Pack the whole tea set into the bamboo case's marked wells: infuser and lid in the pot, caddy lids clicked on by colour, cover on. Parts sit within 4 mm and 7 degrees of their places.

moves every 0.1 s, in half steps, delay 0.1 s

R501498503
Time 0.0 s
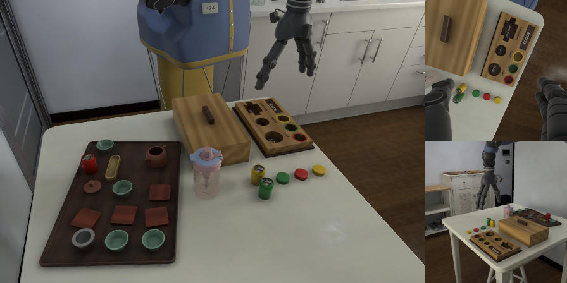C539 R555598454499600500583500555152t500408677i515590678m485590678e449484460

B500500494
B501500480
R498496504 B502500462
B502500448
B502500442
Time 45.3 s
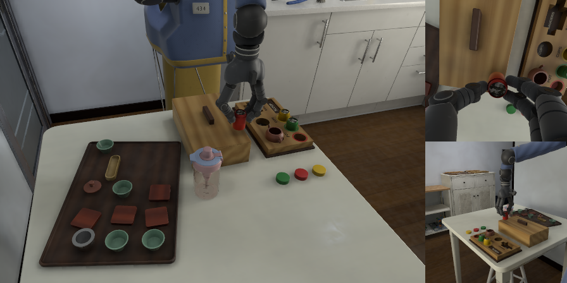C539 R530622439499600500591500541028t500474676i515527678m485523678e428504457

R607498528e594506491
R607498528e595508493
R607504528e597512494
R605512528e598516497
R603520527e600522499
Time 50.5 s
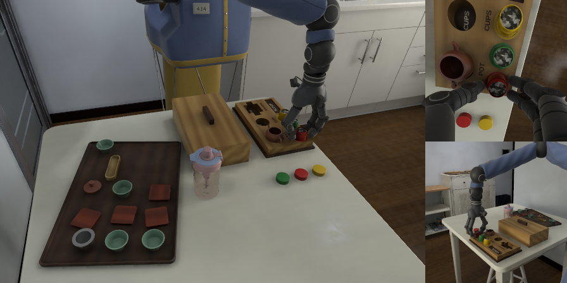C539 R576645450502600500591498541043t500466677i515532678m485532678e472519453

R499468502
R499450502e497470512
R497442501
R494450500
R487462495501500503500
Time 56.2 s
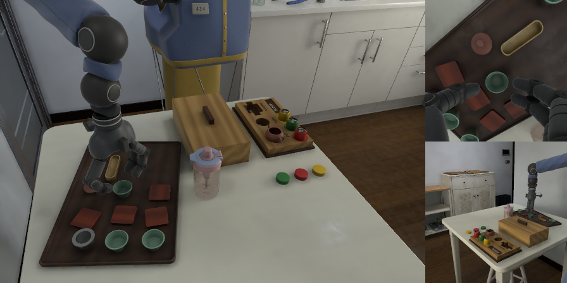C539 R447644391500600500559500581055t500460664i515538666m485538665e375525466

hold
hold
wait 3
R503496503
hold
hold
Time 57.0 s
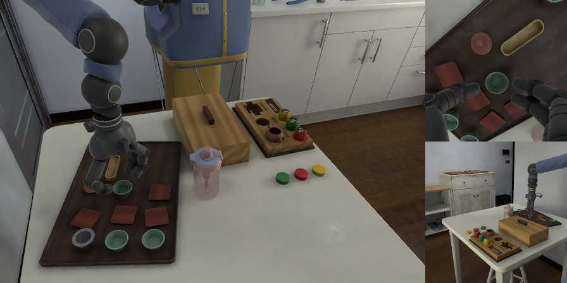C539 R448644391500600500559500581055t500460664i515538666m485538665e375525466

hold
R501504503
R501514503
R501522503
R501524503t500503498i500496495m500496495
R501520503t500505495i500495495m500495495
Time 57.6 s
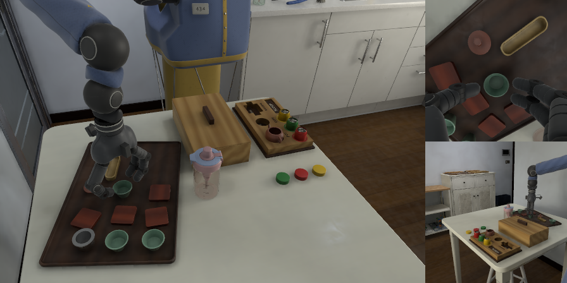C539 R448649391499600500559500581054t500461664i515537665m485537664e375528465

R501514503i500496495m500495496
Ri500497498
hold
R503496503t500501500i500495500m500495500
Rt500502500i500495500m500495500
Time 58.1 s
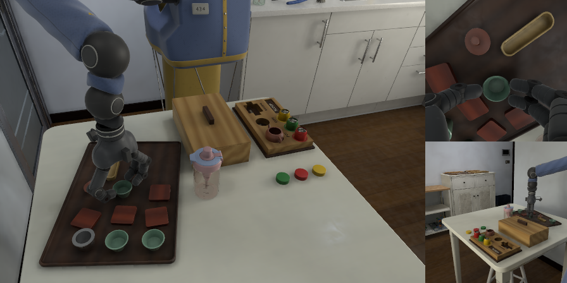C539 R448651391500600500559500581044t500465659i515531660m485532660e375529464

Rt500503500i500495500m500495500
Rt500498501i500501500m500495500
Rt500500499i500497500m500497500
Rt500503499i500496499m500497499
R499496502t500505498i500495499m500497499
R501482503
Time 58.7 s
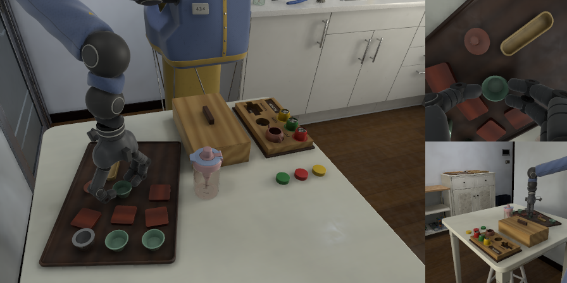C539 R448651391500600500559500581039t500465659i515528660m485527661e375529464

R507466505m500497499
R521446517501498498500t500504499i500496499m500496499
R537432530e508468507
R555432544500498500500t500505498i500495498m500495498e516464504
R570442556t500507498i500494498m500494498e522470498
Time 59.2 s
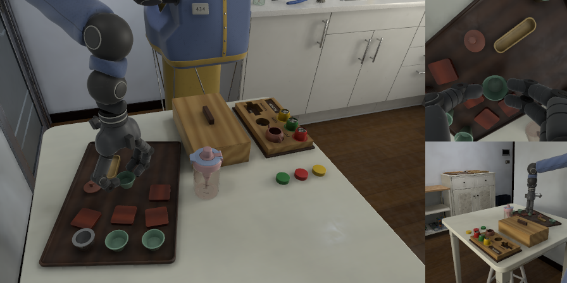C539 R455638397501600500558500581037t500466659i515527660m485525660e376522467

R577454561500496500500t500506498i500495498m500495498e526478495
R579462565t500507498m500494498e529480492
R581468565502496501500e534480490
R583470566502494501500e539482488
R583474566e539484488
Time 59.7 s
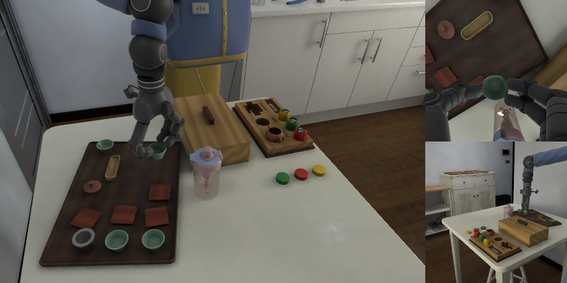C539 R474629412500600500556501583037t500467659i515526660m485525660e385515465

R583476566501496498500t500506497m500495498e541482489
R582480568501494498500
R584480569503494499500
R584484569503496499500
R585486567501496498500e560486485
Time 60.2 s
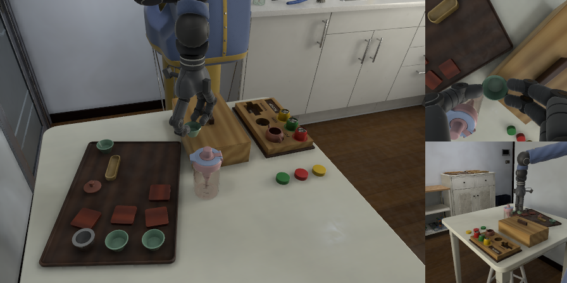C539 R498624431500600500552500586037t500467659i515526660m485525660e398510462

R584488569501494498500e561482488
R584488569
R584492569503496499500t500506498i500495499
R584494569502494501500t500505498i500496499e572494486
R584498569500494500500m500496499e575492490
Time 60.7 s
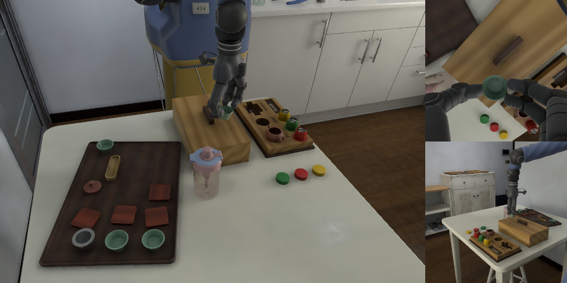C539 R518622447500600500548500587037t500467659i515526661m485525660e417505458

R584502569501496498500e575496490
R582510568501496498500e577504486
R581522565501496498500t500506497i500495498m500495498e581512486
R575538561501496498500t500506498i500496499e578524484
R563554552i500495498e574534483
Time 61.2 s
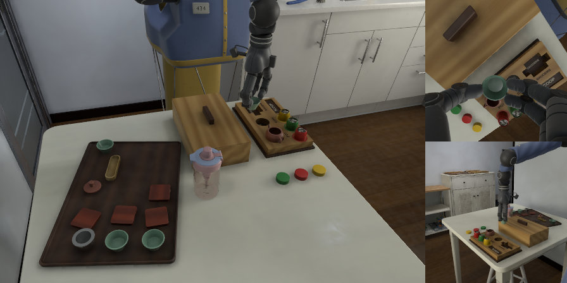C539 R542627466500600500545500590036t500467659i515526661m485525661e440505456

R543560537
R524560521t500507497
R507546509
R502530505t500506497
R501512503
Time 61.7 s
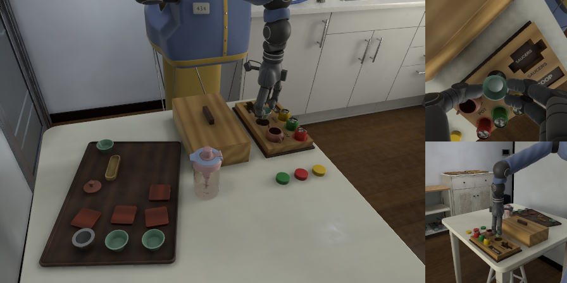C539 R548640471500600500544500590036t500467659i515526661m485525661e450514452

R501502503500498500500t500505498i500496498m500496498
hold
hold
R503502503
R505508504
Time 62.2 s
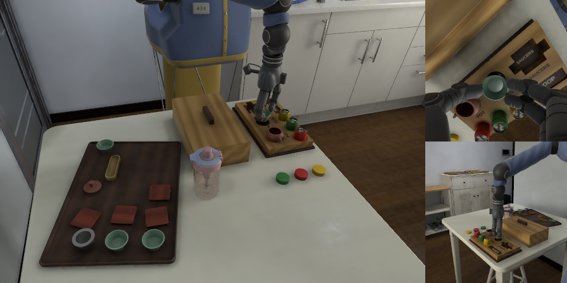C539 R549642471500600500544500590036t500467659i515526661m485525661e450515452

R503510503498500499500
R501510503
R501510503
R501512503
R501516503
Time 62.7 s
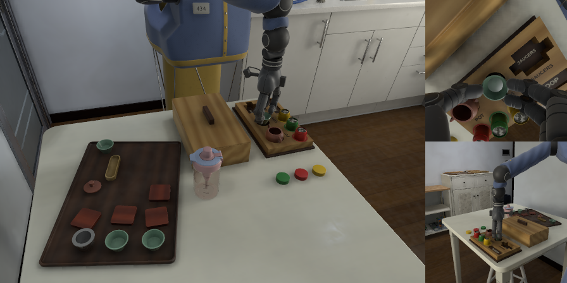C539 R549645471501600500544500590037t500467659i515526661m485525661e451517451

R501520503e506512496
R501518503
R501512503
hold
R499500502
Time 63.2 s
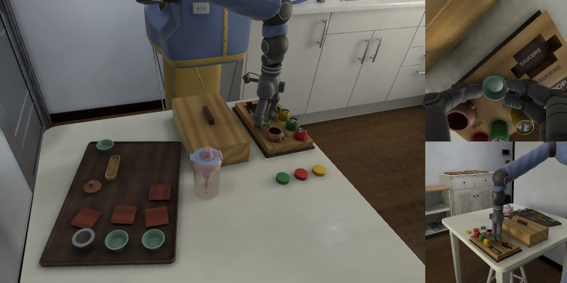C539 R549649471501600500544500590037t500467659i515527660m485525661e452519450

Rt500506498m500495498
Ri500495499
Rt500505498i500496499m500496498
Rt500502500i500499500m500499500
R501498503t500499501i500501500m500501500
Rt500498504i500502500m500502500
Rt500497505i500504500m500504500
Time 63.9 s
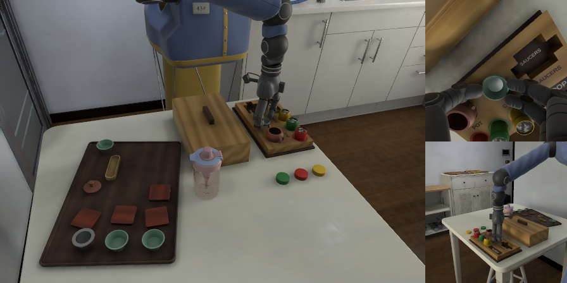C539 R549649471501600500544500590038t500466660i515527661m485526661e452519450

Rt500498504
Rt500498503
Rt500497503
Rt500497502
Rt500497500
hold
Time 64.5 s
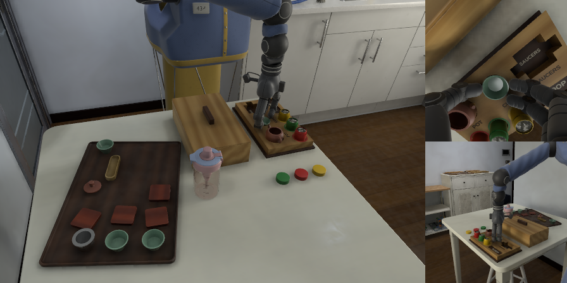C539 R549649472501600499543500590043t500465663i515531661m485529661e452519450

Rt500499497
Rt500497499
Rt500498498
Rt500500501i500504500m500505500
hold
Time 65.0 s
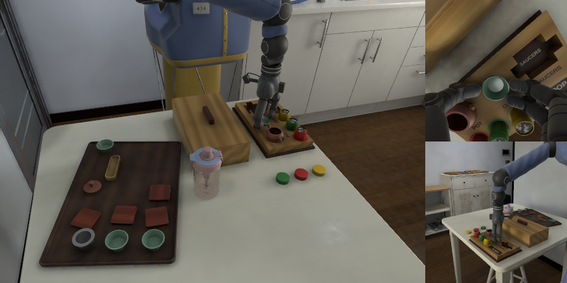C539 R549649471501600500544500590046t500462661i515531661m485530661e452519450

Rt500502499
Rm500502499
R500496500t500502496
R500480500t500501498
R496460500t500498502i500504505m500504505
R479438498t500496505
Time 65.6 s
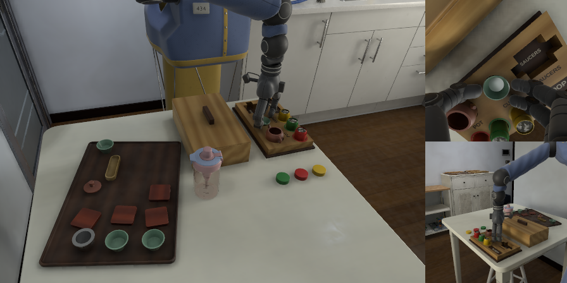C539 R549647471501600500543500590047t500465659i515535661m485535660e450517451

R458426492e439456516
R434426482e414458519
R413438475e397470519
R402456471e389484518
R398468469e388492519
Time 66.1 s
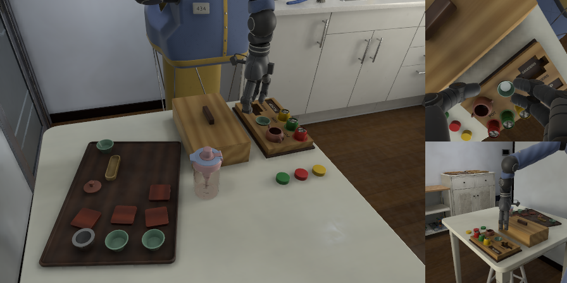C539 R532630467501600499544500590055t500461664i515539666m485538665e427507456

R395476470e388500521
R393480472e386504525
R392484469e392510527
R392490469e395514531
R392492467e396518533
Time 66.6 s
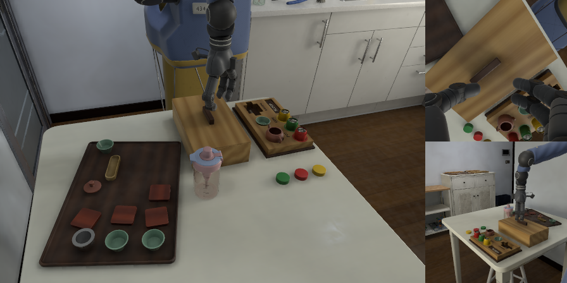C539 R501625457501600500543499590055t500461664i515539666m485538665e396508463

R392494469e399524537
R392496469e402526540
R392498469498502504500
R394500470
R394504470e411538544
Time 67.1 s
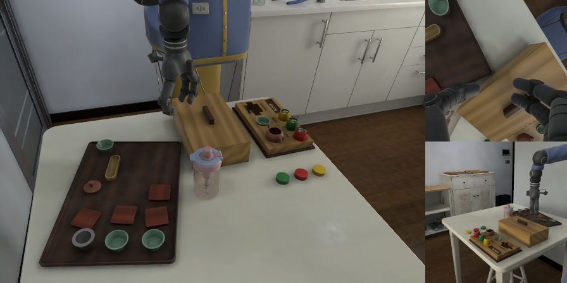C539 R474624449501600500544500590055t500461664i515539666m485538665e368515474

R392508469e414538547
R392510469e418540549
R394514470e425546545
R394520470e430550545
R397528471e438552542
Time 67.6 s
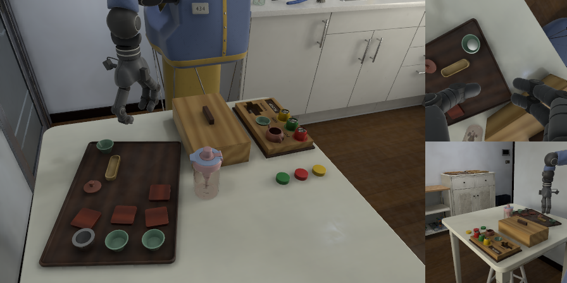C539 R445628441501600500544499590055t500461664i515539666m485538665e346527488

R405538472e446552536
R427550479e462546525
R450556486
R475546492
R493530497
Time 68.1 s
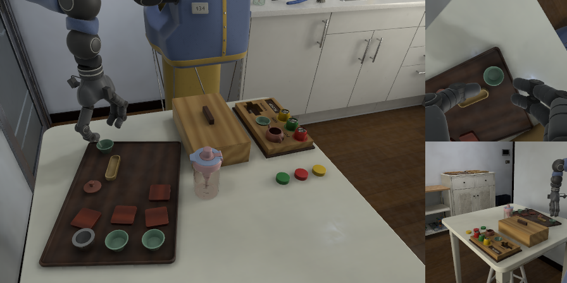C539 R425641435501600500544499590055t500461664i515538666m485538665e337538494

R502514501
hold
R501496503
hold
R501498503
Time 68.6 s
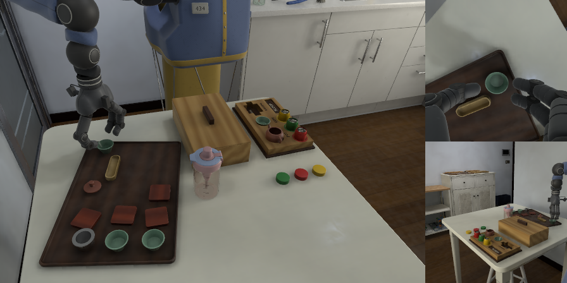C539 R425644434500600500544500590055t500461664i515538666m485538665e337539493

R503504503
R503512503
R503520503
R501526503t500502498i500496495m500495495
R501522503t500506495i500495494
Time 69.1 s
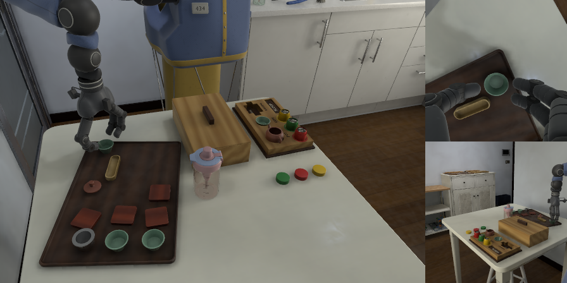C539 R425648435500600500544500590055t500461664i515538666m485538665e337540492

R501514503500500500500t500505495i500495495m500495496
Rt500500499i500501501m500501501
Rt500501500i500499501m500499500
Rt500502500i500498500m500498499
Rt500504499i500496498m500496498
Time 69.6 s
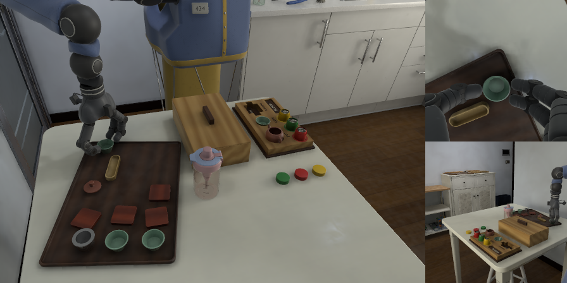C539 R425651435500600500544500590045t500466659i515533661m485533661e337541492

R502498501t500500499i500499499m500499499
Rt500502499i500494499m500495500
Rt500501500i500499500
Rm500495500
Rt500502500i500499500m500500499
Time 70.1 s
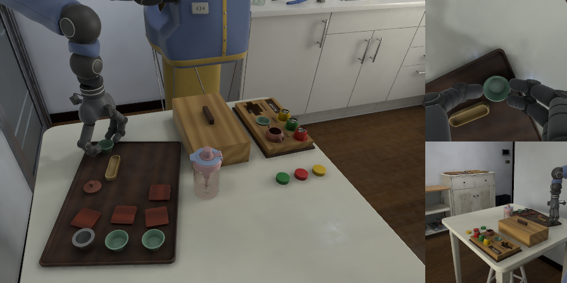C539 R425651435500600500544500590040t500467659i515531660m485529660e337541492

Rt500504498i500497499m500499499
R501494503
R503482503e498492504
R507466505i500497499
R524446510t500503499i500497499m500498499
R546434514
